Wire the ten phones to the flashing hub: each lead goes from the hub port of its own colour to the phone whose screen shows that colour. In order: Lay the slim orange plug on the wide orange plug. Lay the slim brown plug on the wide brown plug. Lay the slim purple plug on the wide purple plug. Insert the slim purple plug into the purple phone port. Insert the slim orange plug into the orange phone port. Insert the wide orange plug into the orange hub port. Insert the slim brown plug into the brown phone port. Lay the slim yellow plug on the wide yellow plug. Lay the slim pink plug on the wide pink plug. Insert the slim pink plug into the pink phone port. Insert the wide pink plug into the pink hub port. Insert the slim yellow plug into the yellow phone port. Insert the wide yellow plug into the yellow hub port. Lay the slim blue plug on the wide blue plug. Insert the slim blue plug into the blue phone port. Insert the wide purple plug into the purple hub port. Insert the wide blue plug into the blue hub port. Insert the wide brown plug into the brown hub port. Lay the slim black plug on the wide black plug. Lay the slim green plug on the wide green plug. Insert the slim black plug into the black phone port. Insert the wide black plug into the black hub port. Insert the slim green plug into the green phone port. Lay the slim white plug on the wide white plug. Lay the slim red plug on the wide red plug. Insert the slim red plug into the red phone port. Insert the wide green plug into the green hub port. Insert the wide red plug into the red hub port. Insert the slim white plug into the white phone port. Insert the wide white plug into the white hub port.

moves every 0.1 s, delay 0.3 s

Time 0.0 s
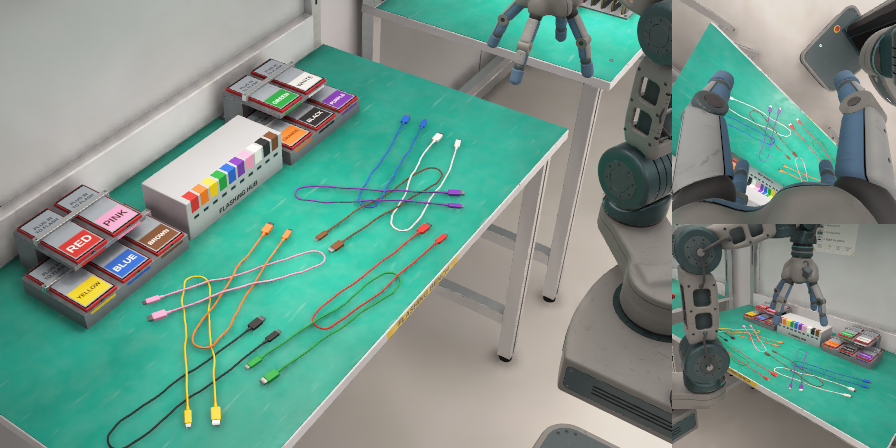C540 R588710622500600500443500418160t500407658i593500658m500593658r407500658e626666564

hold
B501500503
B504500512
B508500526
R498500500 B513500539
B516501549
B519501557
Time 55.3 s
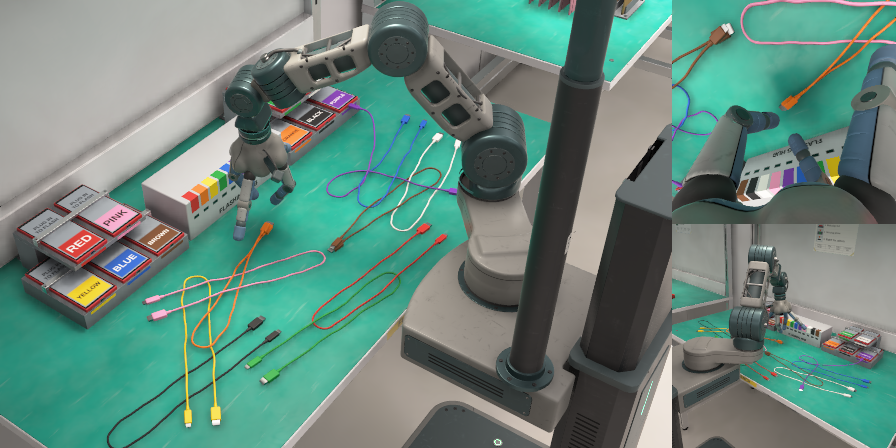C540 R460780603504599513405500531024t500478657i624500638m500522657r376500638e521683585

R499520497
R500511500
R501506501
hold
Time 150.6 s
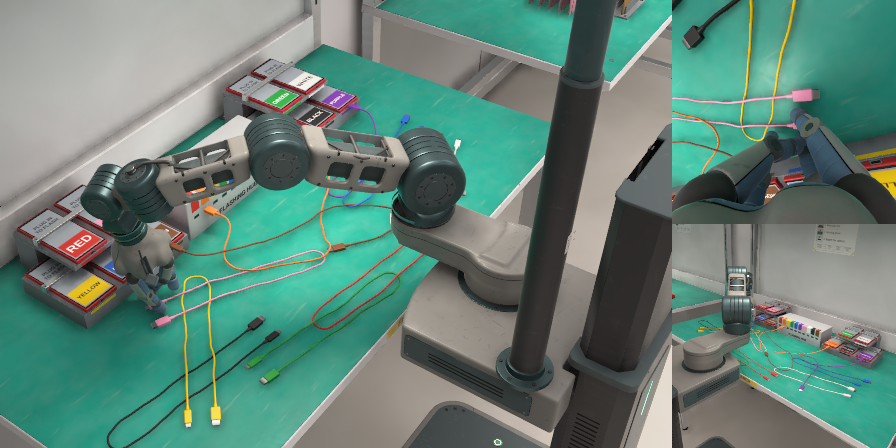C540 R418791550520597513408514537000t500523645i525500668m500534667r475500668e472712548

R508499488
R508499488m500497500
R506496491
R504491495
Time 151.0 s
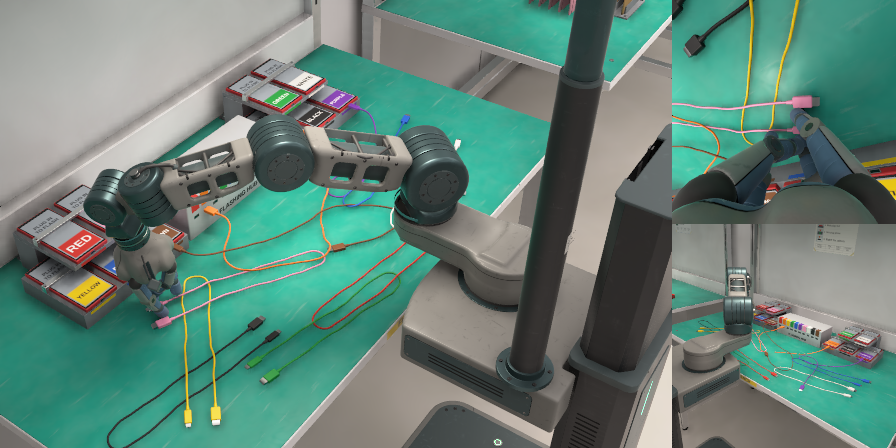C540 R420792547520597513408514537000t500523645i525500668m500534667r475500668e474713548

R501478498
R500468500
R500470500
R500480500
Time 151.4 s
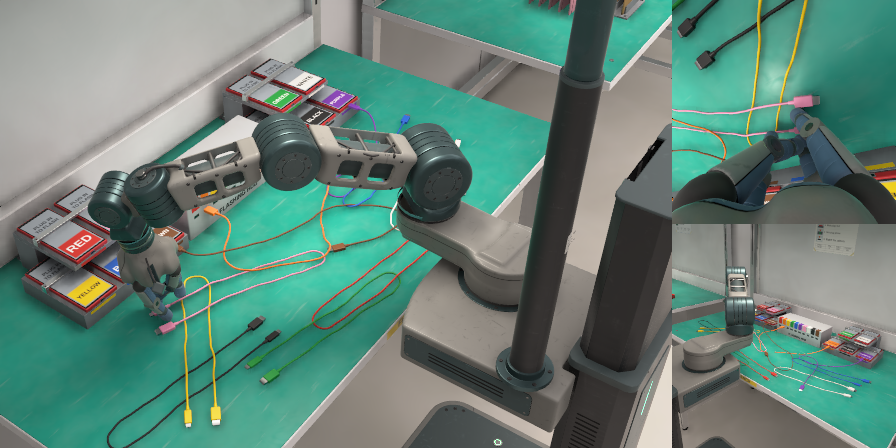C540 R422789543520597513408514537000t500523645i525500668m500534667r475500668e476711547

R500488500
R500493500
hold
hold
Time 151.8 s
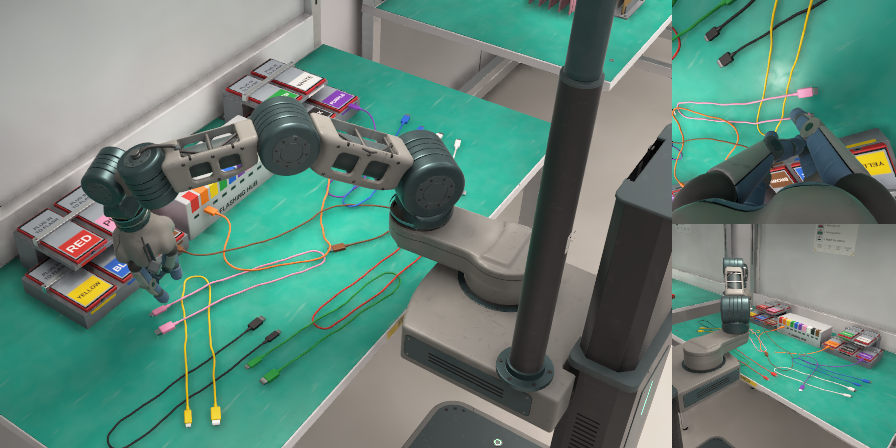C540 R421778543520597513408514537000t500523645i525500668m500534667r475500668e476702544

hold
R501500500t500497503i504500501m500501500r496500501
Rt500470518i521500502m500518501r479500502
Rt500435524i545500498m500542497r455500498
Rt500408514i558500491m500555491r446500492
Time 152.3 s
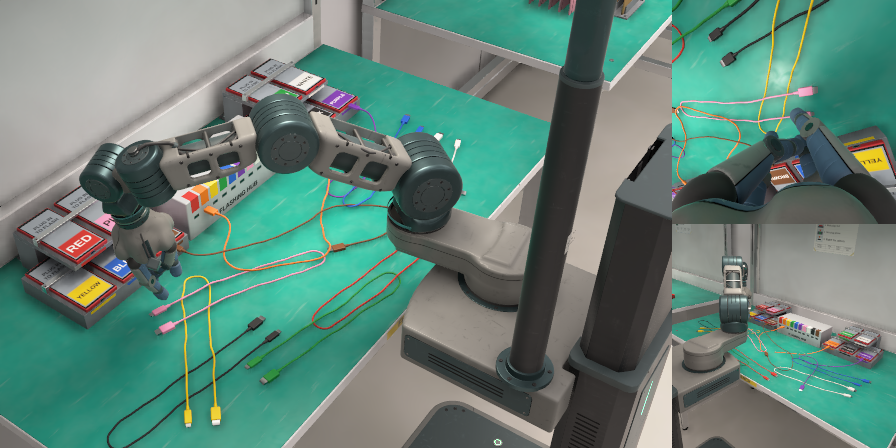C540 R421777544520597513408514537000t500523645i525500668m500534667r475500668e476700543

Rt500418498i549500488m500545489r452500488
hold
Rt500475491m500510495
Rm500503498
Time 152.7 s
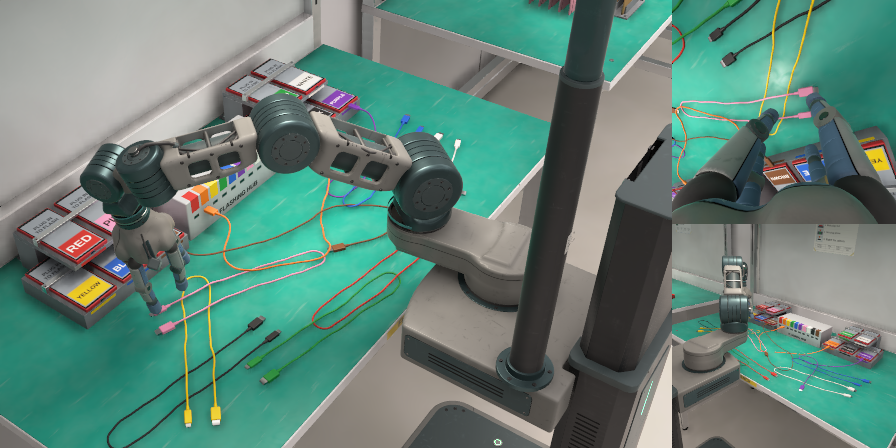C540 R422777543520597513408514537091t500459670i564500667m500570666r436500668e476700543

hold
Rt500510499i488500500m500488500r511500499
R500500498t500512499i488500500
R501500496500501501500i489500500m500489500r510500500
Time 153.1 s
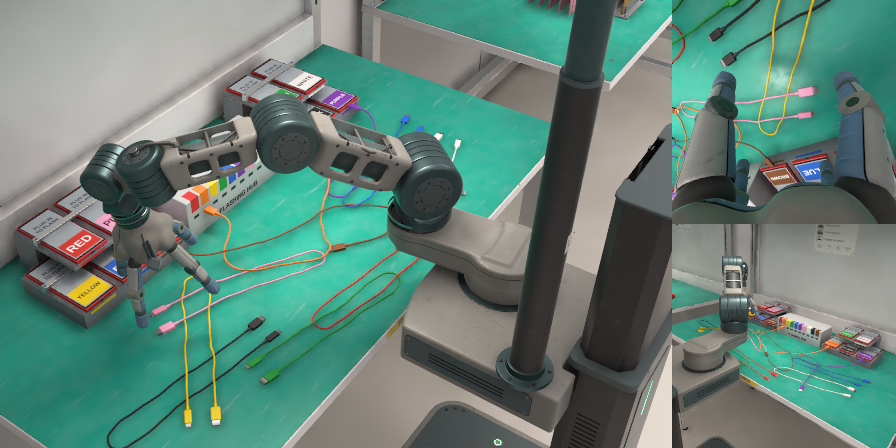C540 R422777543520597513408514537160t500407659i593500658m500595657r407500658e476700543

R502501495t500509499i490500499m500489500r510500499
R502500496t500511500i490500500m500488500r511500500
R501500495499501500500t500511500i490500500m500488500r511500500
R501501495499501501500t500511500i489500500m500489500r511500500
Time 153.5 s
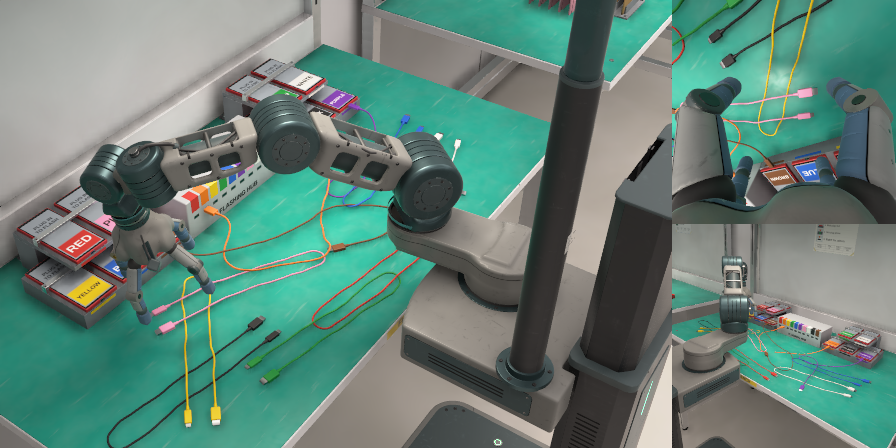C540 R422777542520597513408514537146t500418658i582500658m500583658r418500658e476700543

R502501495499501501500t500511500i489500500m500489500r511500500
R502501494t500511500i489500500m500489500r511500500
R502501493499501501500t500511500i489500500m500489500r511500500
R502501493t500511500i489500500m500488500r511500500
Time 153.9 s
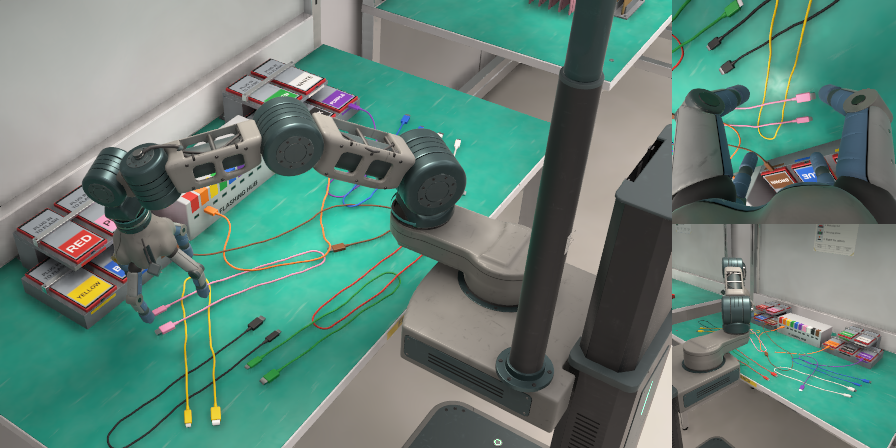C540 R422777541519597512409513538123t500429658i571500658m500571658r429500658e478702544

R503500494499501501500t500512500i489500500m500488500r512500500
R502501491499501501500t500512500i488500500m500488500r512500500
R503501491499502501500t500513500i487500500m500488500r512500500
R503501491t500513500i487500500m500487500r513500500
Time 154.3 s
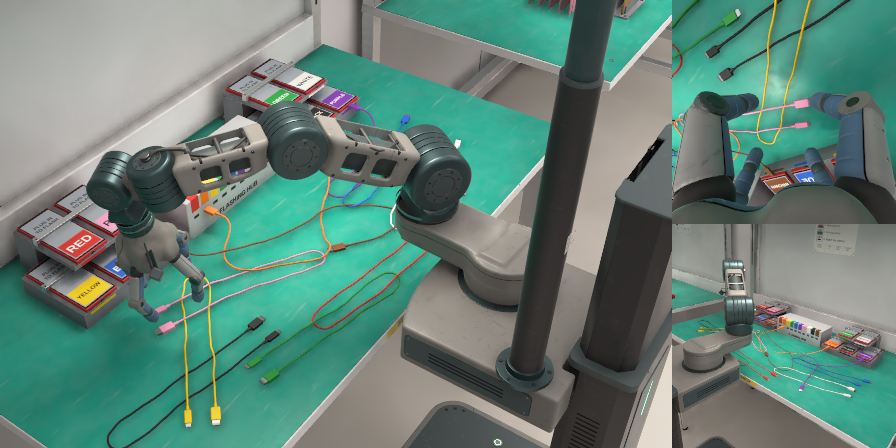C540 R423778538518598511409512540092t500445658i557500658m500556658r444500658e479704545

R503501490500502501500t500513500i487500500m500487500r513500500
R503502489499502501500t500513500i486500500m500487500r513500500
R503501490499502502500t500513499i486500499m500487499r513500499
R503501491t500506499i487500499m500488499r512500499
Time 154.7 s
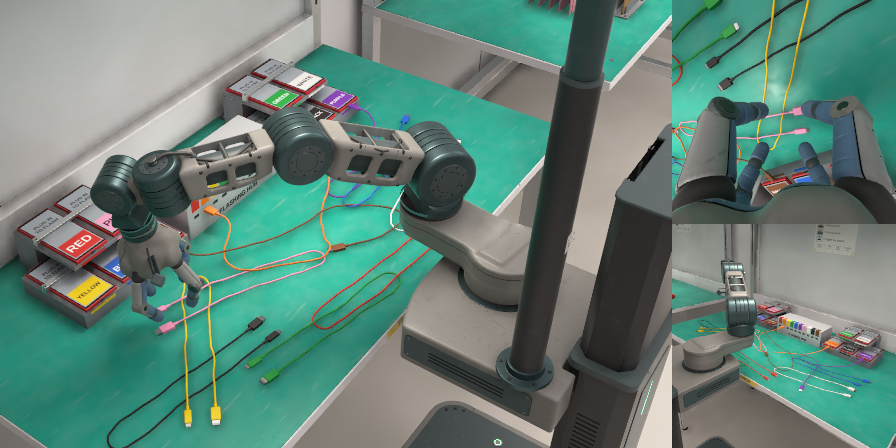C540 R424778534517598510410512541061t500461658i542500658m500542658r458500658e481707544

R503501489499501501500t500505500i494500500m500494500r506500500
R503502489499501501500t500502500i496500500m500496500r505500500
R503502491499502502500t500507497i490500496m500491496r509500496
R503501490t500501500i498500500m500499500r501500500
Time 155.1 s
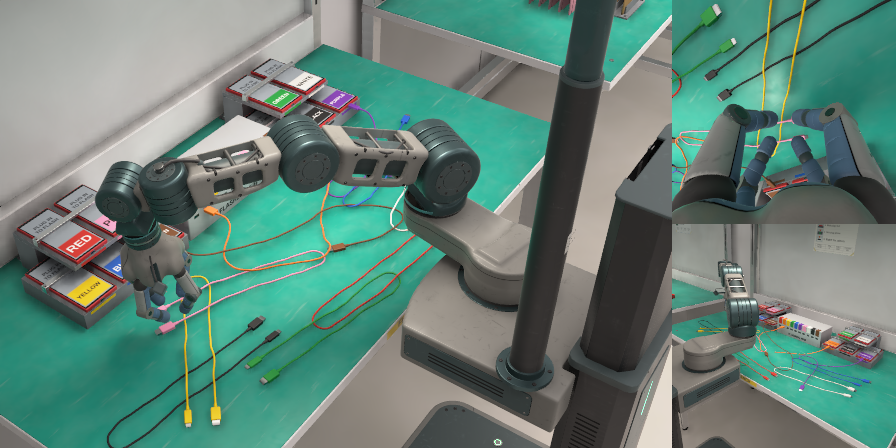C540 R426779530515598509411510544031t500476657i526500658m500526657r474500657e483710543

R503501489499502501500t500499501m500500501r500500501
R503501489499502501500
R503501490499502502500r499500501
R503502489i501500500
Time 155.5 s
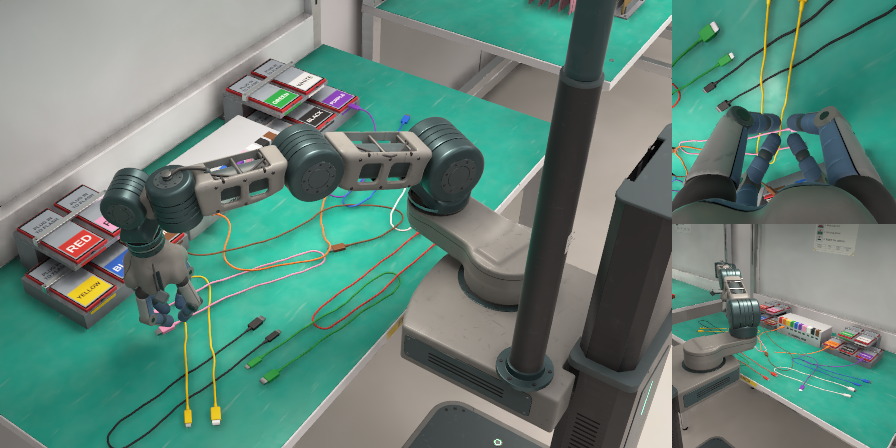C540 R427780526513599507411509545019t500481656i519500656m500519656r481500656e484713542

R503502489500501501500
R503501489500502501500
R503501490499502502500
R503502490
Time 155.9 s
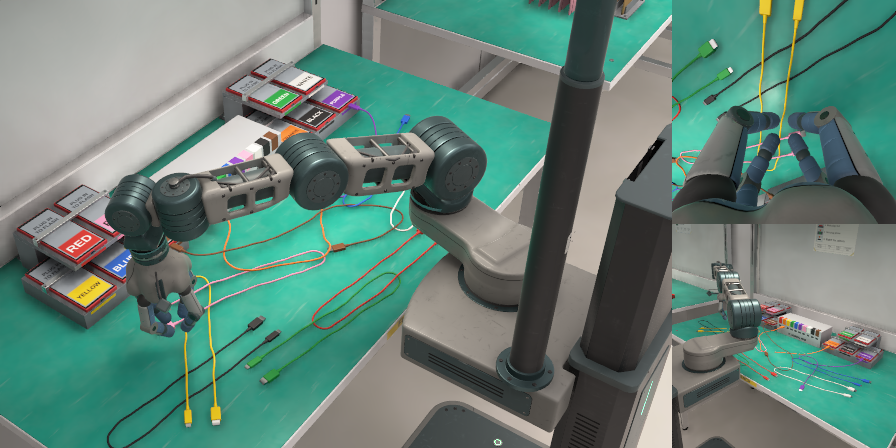C540 R428780520511599506412507547024t500479658i521500658m500521658r479500658e486716540

R503501490499501501500
R503501489499502501500
R504501490499502502500
R504502490500502502500
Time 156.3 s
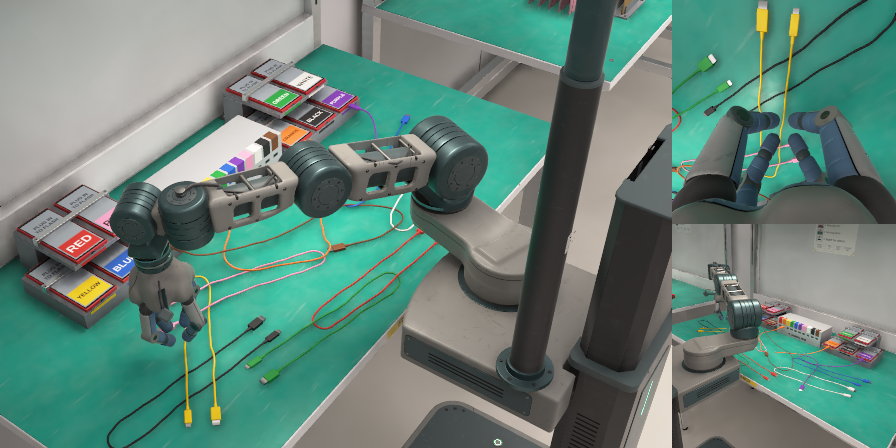C540 R430781516509599505413506549024t500479658i521500657m500521658r479500658e487719538

R503502490500502501500
R503502489499501501500
R503501489499501501500
R504501490500502502500
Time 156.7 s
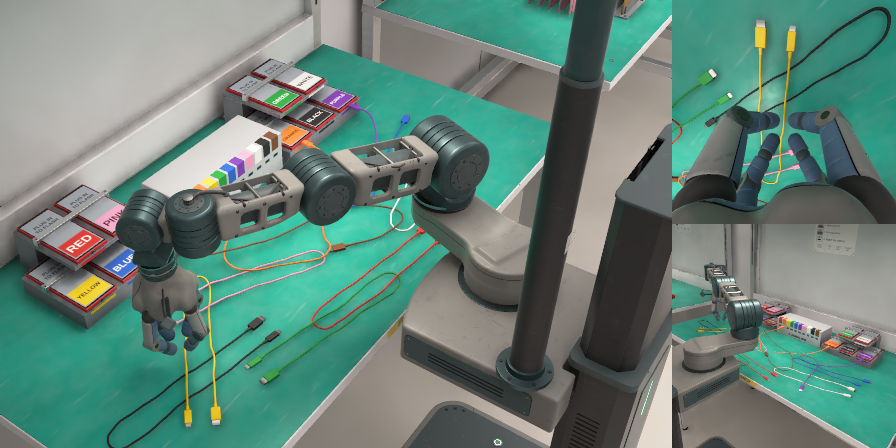C540 R431781512507600503415504552024t500479658i521500657m500521658r479500658e489721536

R503501489
R503501489499501501500
R503501490499502501500
R504502486499503502500
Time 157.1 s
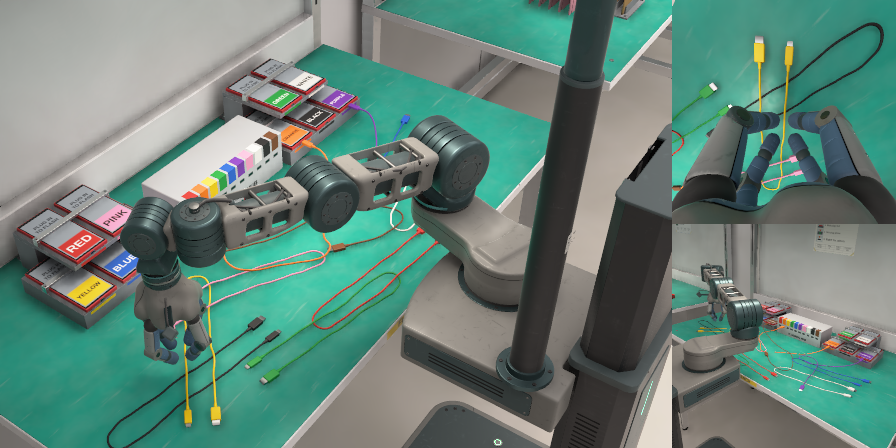C540 R432782507506600502415504553024t500479658i521500657m500521658r479500658e490723534

R506503479499503503500
R506503479499503503500
R505502485
R502501492500501501500
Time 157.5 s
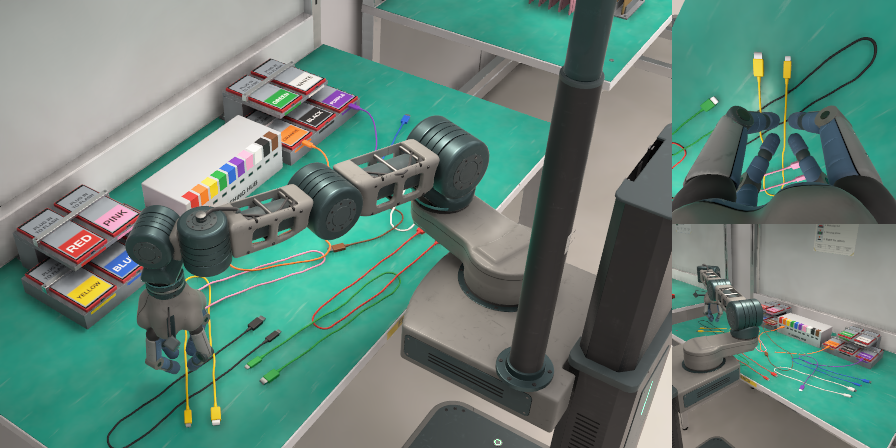C540 R433783503504600502417502556024t500479658i521500657m500521658r479500658e491725531

R501501497500500501500
R501500499
hold
R500500500
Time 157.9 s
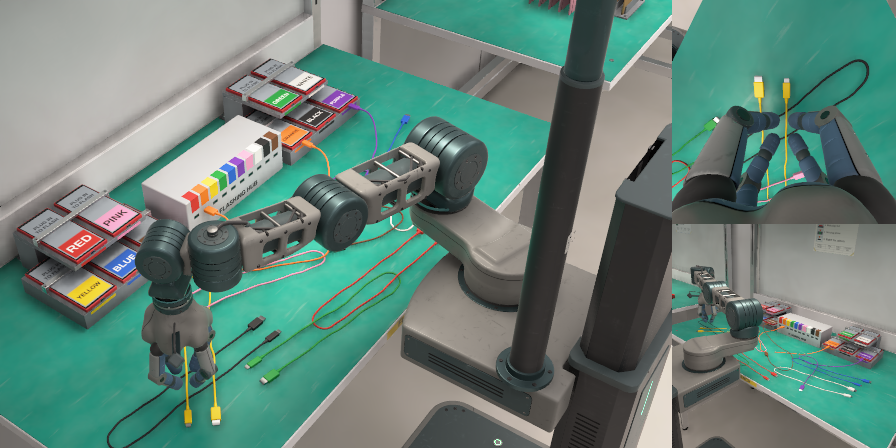C540 R436784495501600500419500558024t500479658i521500657m500521658r479500658e493727528

hold
hold
R501504492
R501510483
R502516477
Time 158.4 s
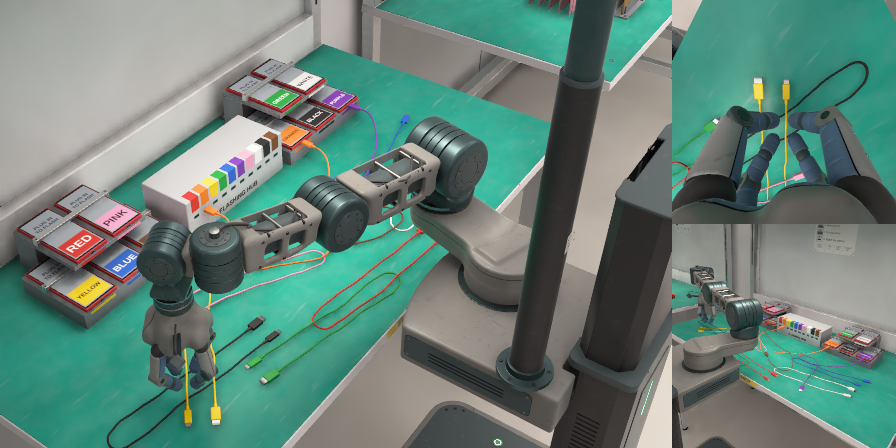C540 R436784495500600500419500558024t500479658i521500657m500521658r479500658e494727528

R501519478
R501519485499500500500
R500517494
R500511499
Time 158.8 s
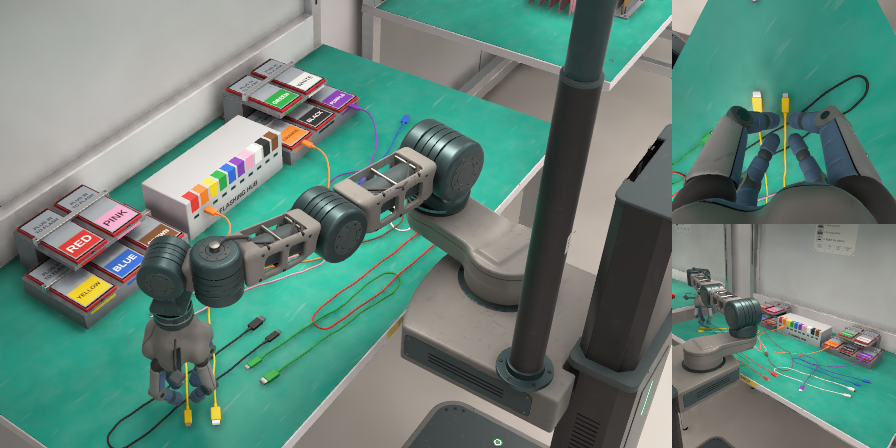C540 R436788489500600501419500558024t500479658i521500657m500521658r479500658e493731524

R500506500
hold
hold
hold
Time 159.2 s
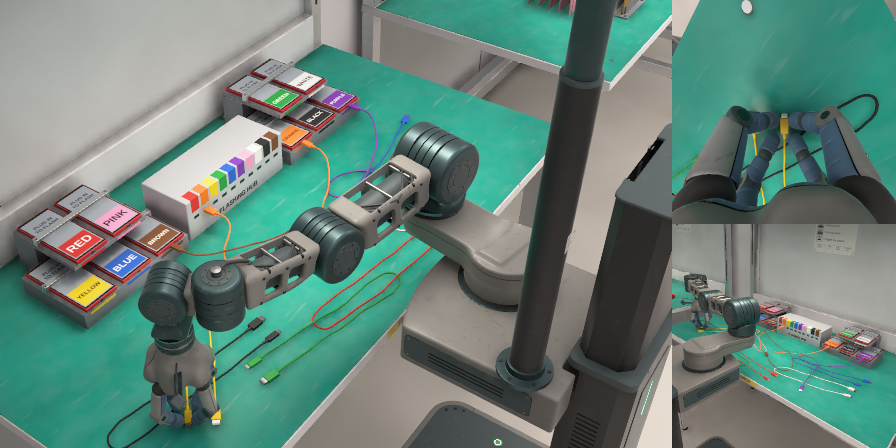C540 R437795485500600500419500558024t500479658i521500657m500521658r479500658e492738521

Rt500505500i495500500m500495500r505500500
hold
Rt500506500i495500500m500495500r505500500
Rt500506500i495500500m500499500
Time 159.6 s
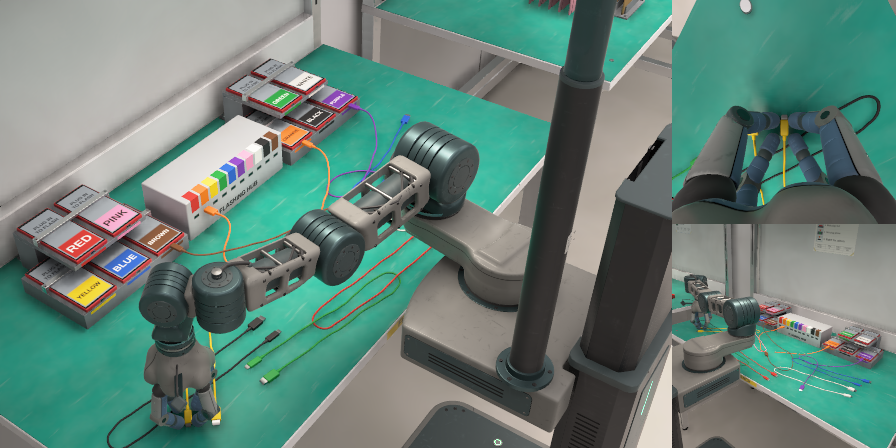C540 R437795485500600500419500558023t500479658i521500657m500521658r479500658e492739521

Rt500501500i495500500r500500499
R500500500501500500500i494500499
Ri494500499
Ri493500499
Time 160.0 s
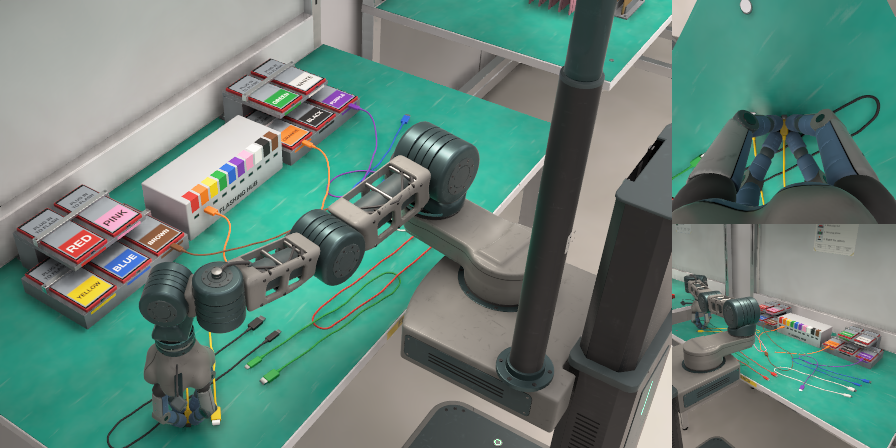C540 R437795485500600500419500558013t500485658i516500658m500518658r483500658e492739521

hold
Ri493500499
Rt500504498i493500496m500494497r504500498
R501502501t500509496i487500492m500487494r511500495
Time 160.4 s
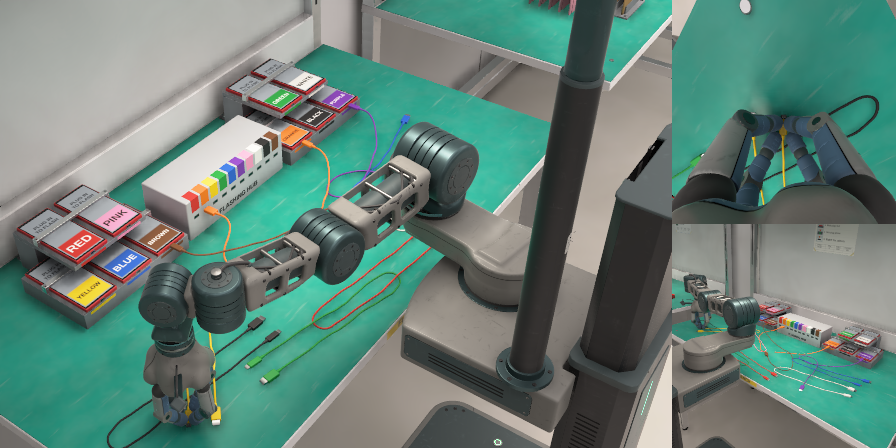C540 R436795485500600500419500558014t500484658i513500658m500517658r482500657e492738521

Rt500512494i482500488m500482491r517500492
Rt500512494i481500488m500485492r517500491
hold
hold
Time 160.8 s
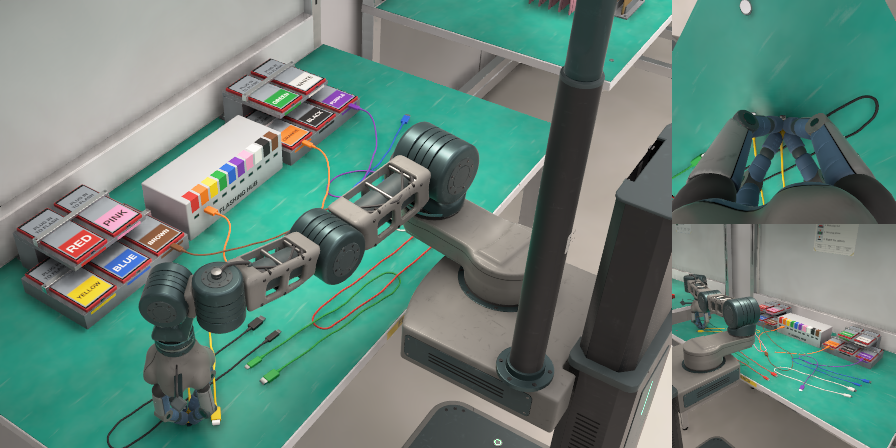C540 R437795485500600500419500558007t500486657i511500658m500513656r484500656e492738521

R509493509
R518484517500501500500
R522484520t500507496i485500491m500491495r509500495
R521491518500501500500t500508496i483500490m500489494r511500494
R514497513t500501502i496500500m500501503r499500503
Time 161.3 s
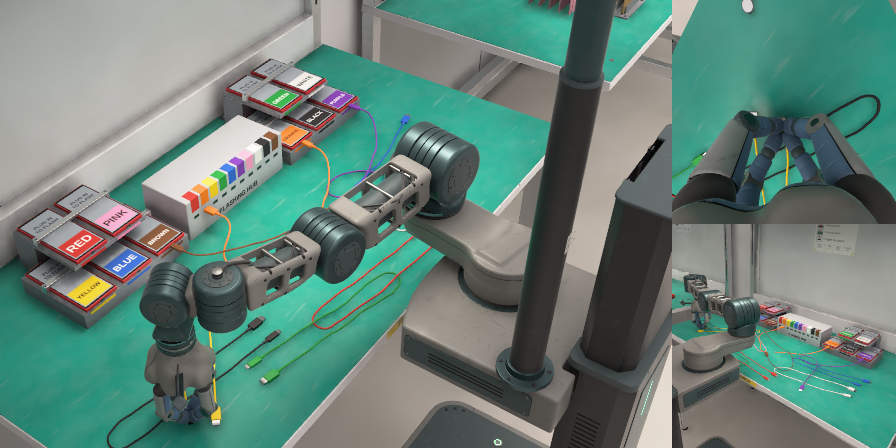C540 R438794486500600501419500558001t500490656i509500657m500510654r489500655e493737522

R507499506
R502500501t500503501m500499502r501500502
Rt500506499m500496500r504500500
Rt500506499i495500498m500494500r506500500
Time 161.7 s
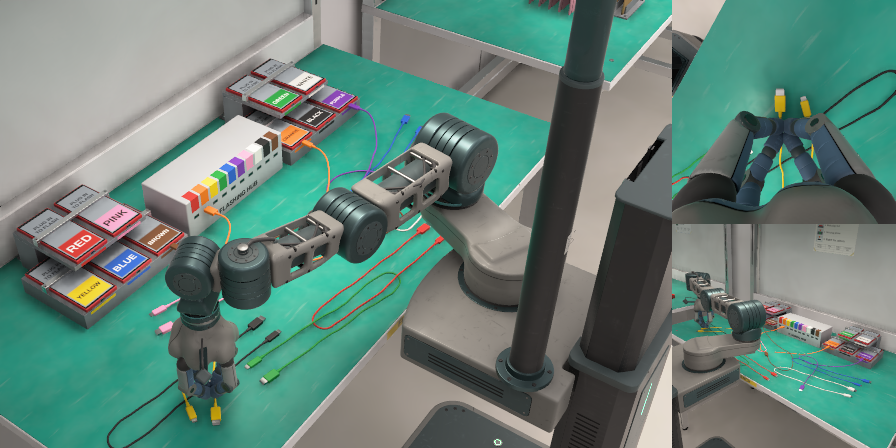C540 R446789494499600500420499560002t500489657i510500658m500510655r488500655e502733528

Rt500493499i507500498m500506500r495500500
Rt500489498i510500498m500510499r491500499
hold
Ri506500499m500506499
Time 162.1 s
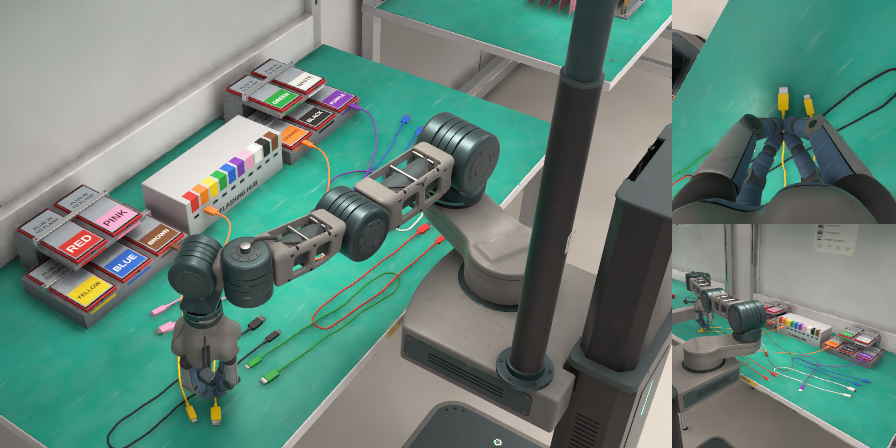C540 R446789494500600500420499559003t500489659i511500660m500511659r488500659e502733528

hold
hold
R500498500
R500493500
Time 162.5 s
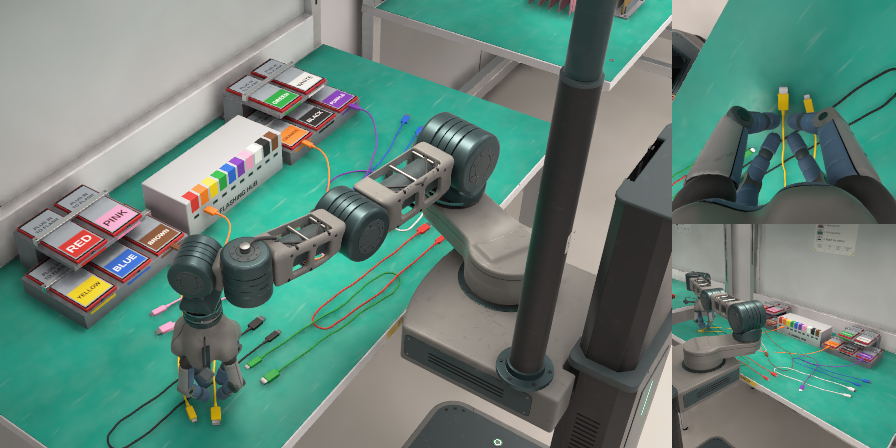C540 R446789494500600500420500559022t500479657i520500658m500520658r480500658e502733528

R500489500
R500489500
R500491500
R500495500
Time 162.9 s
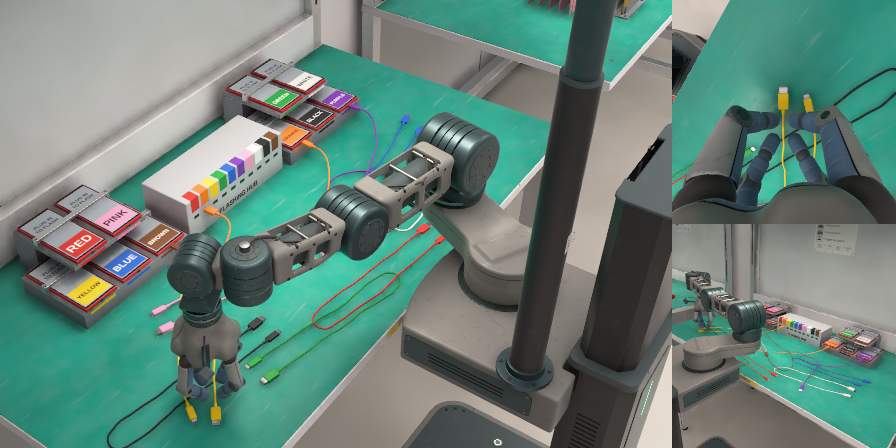C540 R446789494500600500420500559024t500478657i521500657m500521657r479500658e502732528

hold
hold
hold
hold
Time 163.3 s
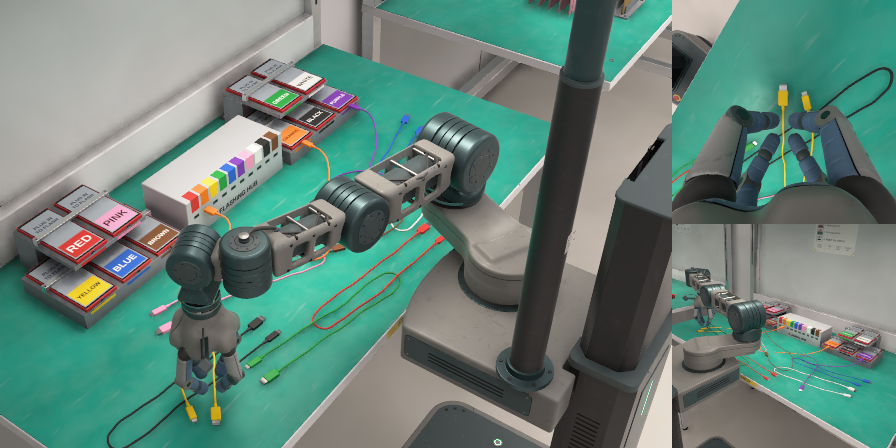C540 R446785494500600500420500559024t500478657i521500657m500521657r479500658e502728528

R492498501500494500500
R482497503500487500500
R475497504500483500500
R475498504499482500500
R481499503499486500500
R488500502500492500500
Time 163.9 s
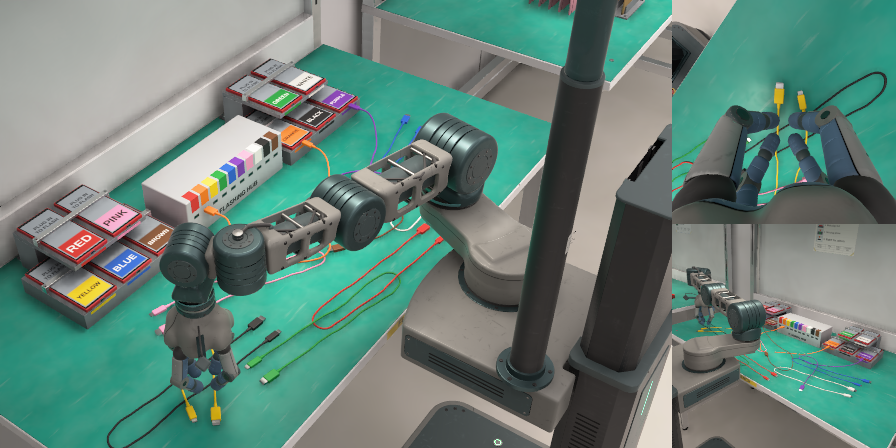C540 R443784494500600501415500552024t500478657i521500657m500521657r479500658e499727529

R494500501500496500500
hold
hold
hold
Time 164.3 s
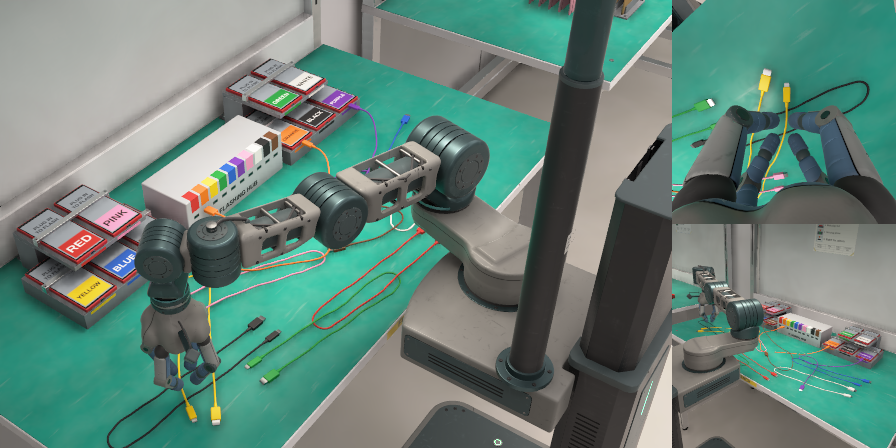C540 R434784495500600500406500534024t500478657i521500657m500521657r479500658e493727529

hold
R503505493
R506511486
R509518481500500501500
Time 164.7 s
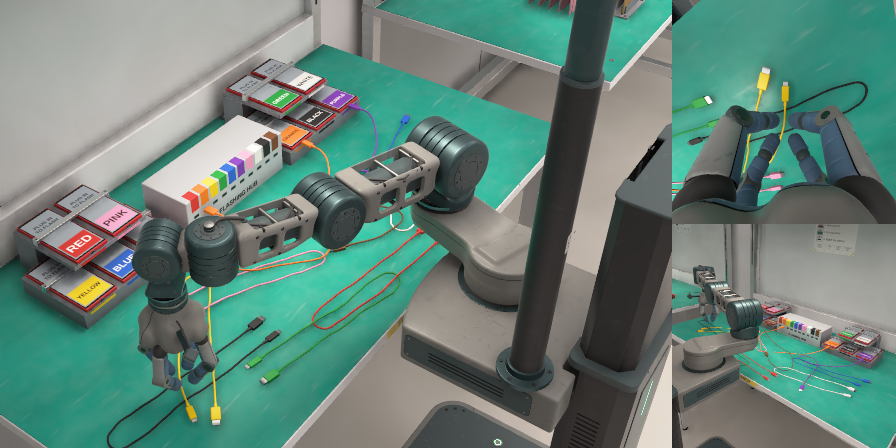C540 R434783495500600500405500532024t500478657i521500657m500521657r479500658e492727529

R509521481500501501500
R506520487
R502517494
R499511500e501512508
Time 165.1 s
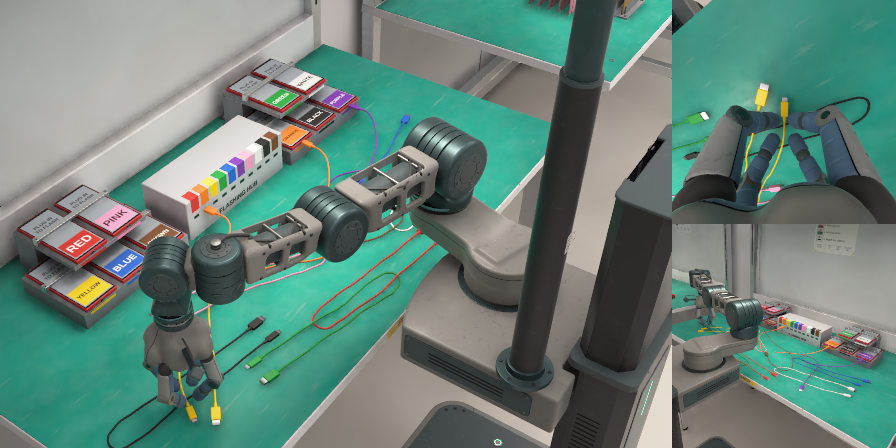C540 R437789490500600500405500533024t500478657i521500657m500521657r479500658e494731527

R500506500e503504516
R502502501
hold
hold
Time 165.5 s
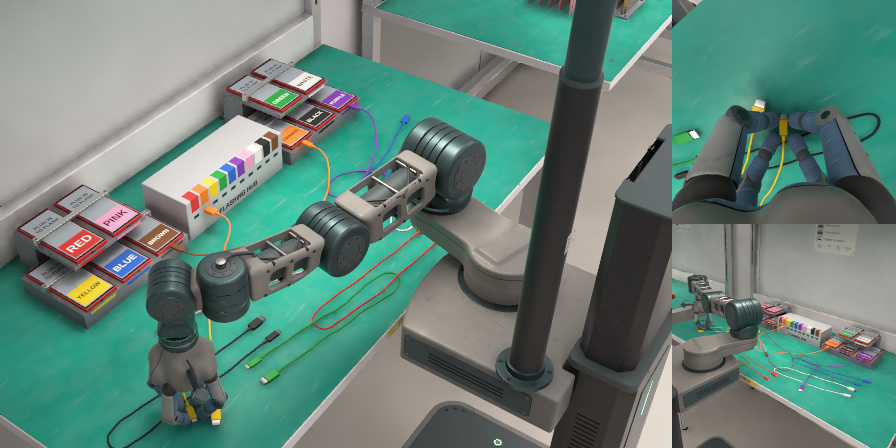C540 R437795487500600501406499533024t500478657i521500657m500521657r479500658e494738526

Rt500505500i495500500m500495500r505500500
hold
Rt500505500m500495500r506500500
Rt500501500i499500500m500499500r502500499
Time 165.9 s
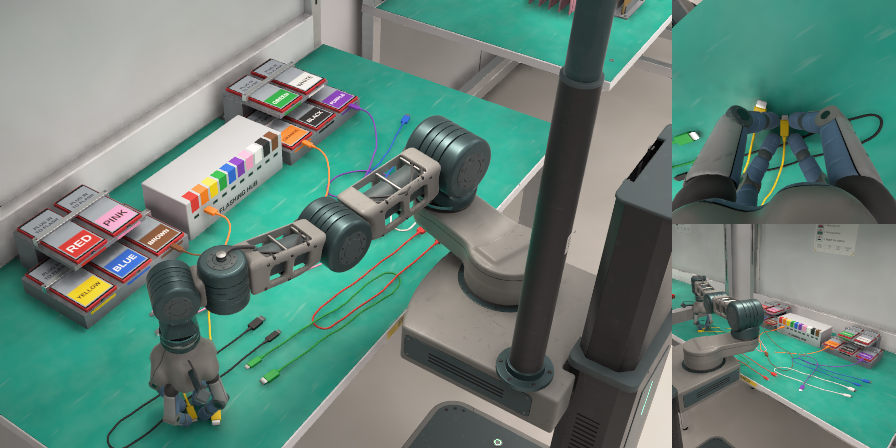C540 R438796487500600500406500533023t500479657i521500657m500521657r479500658e495739529

Rt500504497i492500496m500492495r509500495
Rm500491495
Rm500492496
R500501500t500502499
Rt500503499i495500497m500496498r505500498
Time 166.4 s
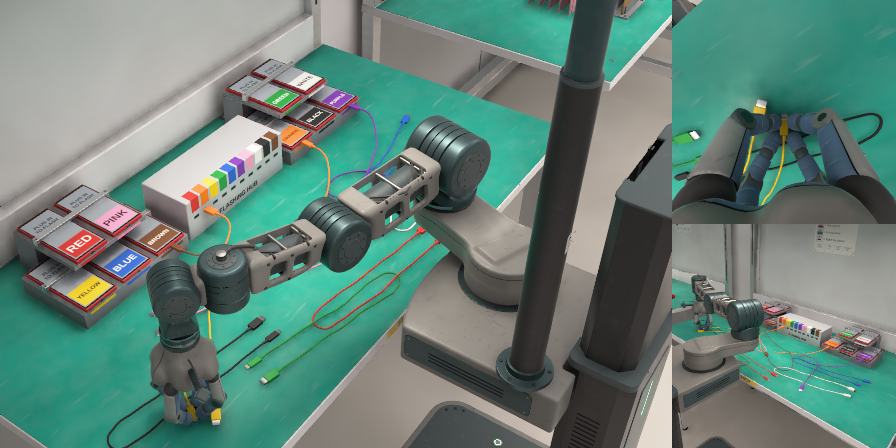C540 R438796487500600500406500533016t500483657i518500657m500518658r482500658e495739529

Rt500504499i493500497m500494498r506500498
Ri492500496m500493497r507500497
R501500501500501500500t500505498i491500496m500492496r508500496
R506491505500505500500t500506497i490500495m500491495r510500495
R512483510500511500500i489500494m500490494r510500494
R517483514500516500500t500505498i491500496m500494497r506500497
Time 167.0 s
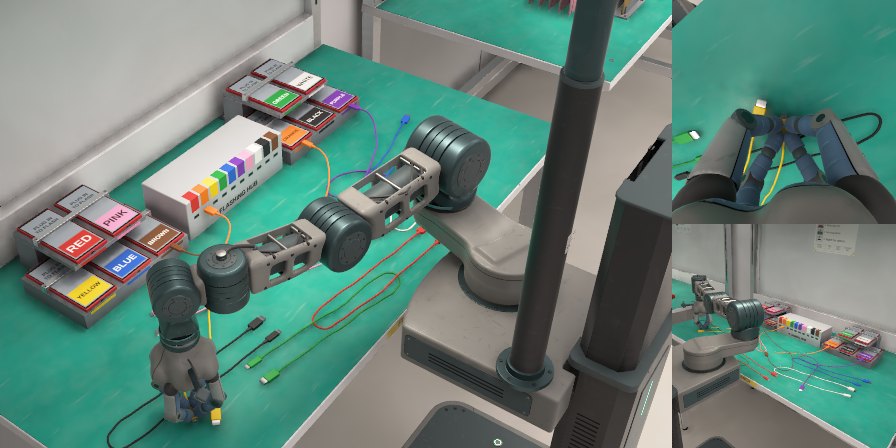C540 R438795487499600500406500534008t500486656i514500656m500513655r487500655e495739529

R518490516500517499500i491500495
R514495512500513499500t500505497r506500497
R509497507500509500500i491500495m500494497
R505499503t500506497r507500496
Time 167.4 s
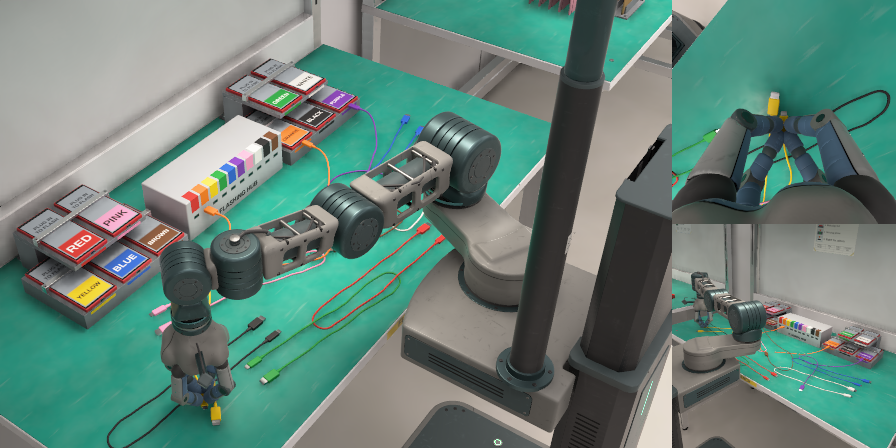C540 R442790491499600500412499547005t500486656i514500656m500510654r490500654e500734531

R502500502i490500495m500493496
hold
Ri490500494r508500496
Rt500507496i489500494
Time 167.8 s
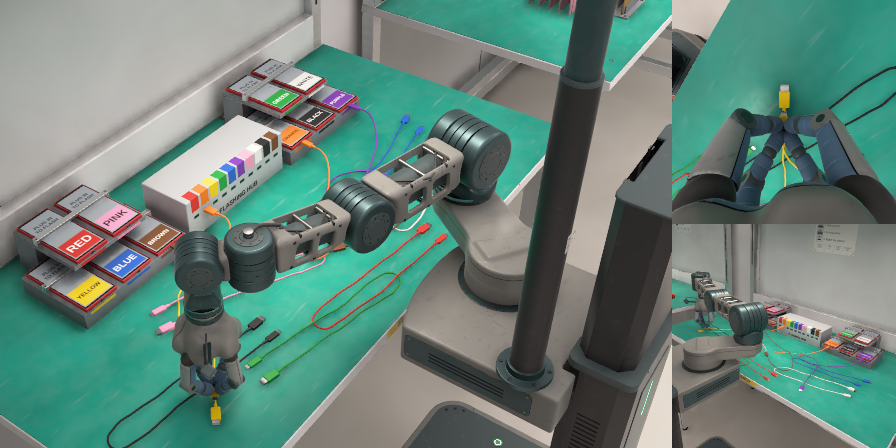C540 R447789495499600500419500559006t500485656i514500656m500510654r490500654e504733534

Rm500492496r508500495
R500500500500501500500t500508496
Ri489500494m500492495r509500495
hold
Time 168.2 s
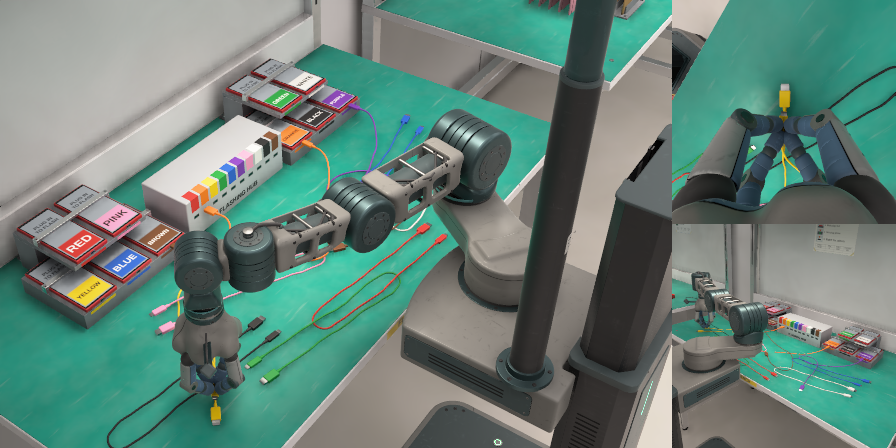C540 R447789495500600500419500559006t500485656i513500655m500510654r490500654e504733534

R500500499i488500493m500491495
R501503493t500509496i487500493r510500495
R502507487t500509495m500490494r510500494
R502508484
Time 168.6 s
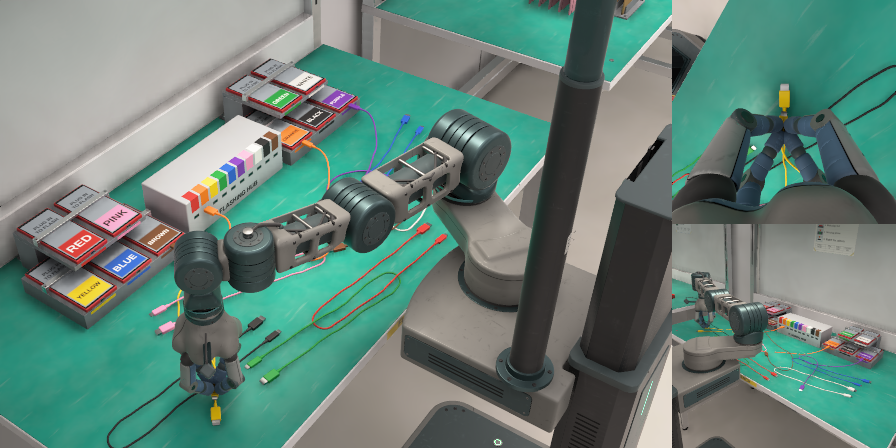C540 R447789495500600500420500559006t500485656i513500655m500510654r490500654e504733534

R502507485500501500500
R501505490
R501504495
hold
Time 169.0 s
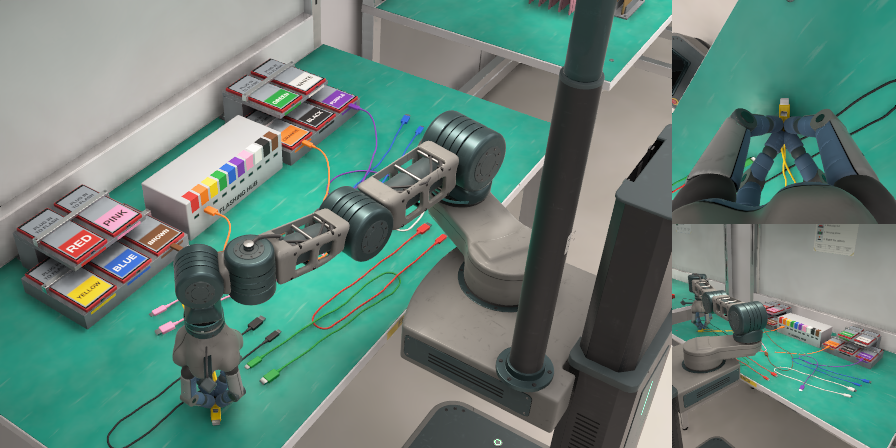C540 R447792489500600500420500560006t500485656i513500655m500510654r490500654e503735531

hold
R500500500
hold
hold
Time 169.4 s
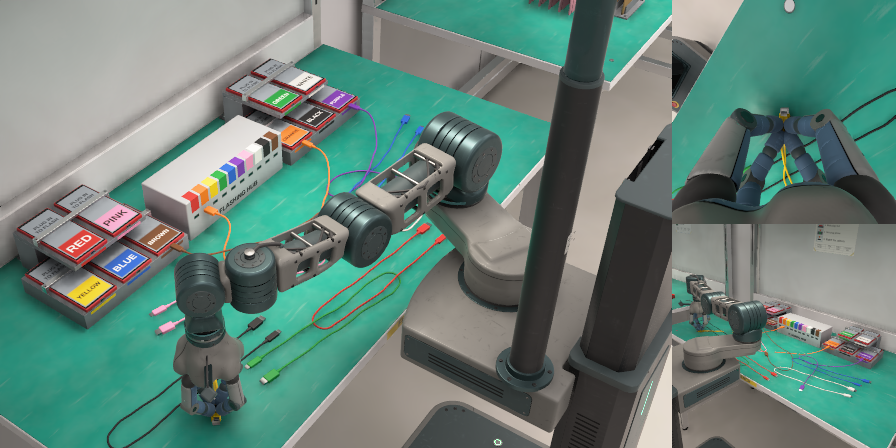C540 R448793487500600500420500560006t500485656i513500655m500510654r490500654e503737529

Rm500491495
Rt500505497i492500495m500495497r505500497
Rt500499500i501500499m500504501r495500501
Rt500494501i508500502m500511503r489500503
Rt500493502i509500503m500510504
